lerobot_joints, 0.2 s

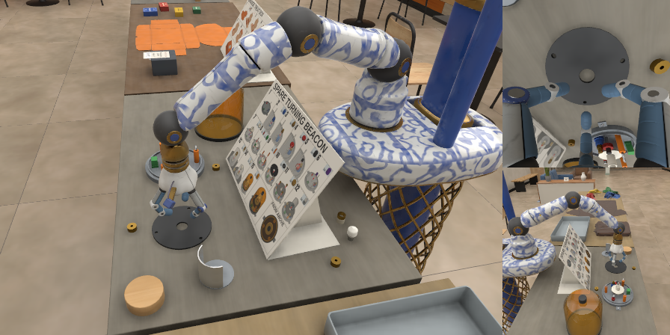R joints -22 64 -14 68 12 52 54, 620 123 48, -3 -7 -100, 69 -73 3, 52, tips 0 -36 139, 29 17 135, -29 17 136. Torso joints 582. Base. Camera 635 848 722, -20 -77 -60, -97 23 4
{"j1.pos": -21.8, "j2.pos": 63.8, "j3.pos": -14.5, "j4.pos": 68.0, "j5.pos": 12.2, "j6.pos": 52.3, "j7.pos": 53.9, "grip.pos": 37, "thumb_x.pos": 0.0, "thumb_y.pos": -35.5, "thumb_z.pos": 138.5, "index_x.pos": 28.7, "index_y.pos": 16.7, "index_z.pos": 134.6, "middle_x.pos": -29.4, "middle_y.pos": 17.0, "middle_z.pos": 135.7, "t1.pos": 582.3, "forward.pos": 0.0, "left.pos": 0.0, "turn_left.pos": 0.0}

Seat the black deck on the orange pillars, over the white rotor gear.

{"j1.pos": -23.1, "j2.pos": 64.7, "j3.pos": -17.0, "j4.pos": 67.2, "j5.pos": 14.1, "j6.pos": 53.7, "j7.pos": 62.5, "grip.pos": 37, "thumb_x.pos": 0.0, "thumb_y.pos": -34.8, "thumb_z.pos": 137.0, "index_x.pos": 29.5, "index_y.pos": 16.7, "index_z.pos": 134.6, "middle_x.pos": -29.1, "middle_y.pos": 16.8, "middle_z.pos": 134.6, "t1.pos": 582.3, "forward.pos": 0.0, "left.pos": 0.0, "turn_left.pos": 0.0}
